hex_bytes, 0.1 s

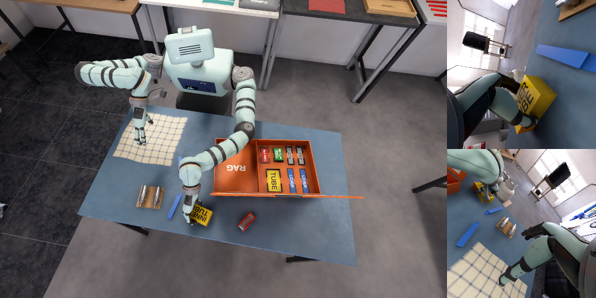R -283 689 458, 0 100 0, -17 0 -99, 81, tips 13 -10 103, 18 89 104, 3 90 105. L -89 849 188, 37 91 -17, 41 0 91, 54, tips 12 -5 104, 18 -72 106, 3 -72 105. Base. Camera 879, 2 87 49, 100 -2 0

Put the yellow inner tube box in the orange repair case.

8008008008008008000008008008008008008008008008008008008008008008007B681176E7FA80082D7FA8008347F8800800800
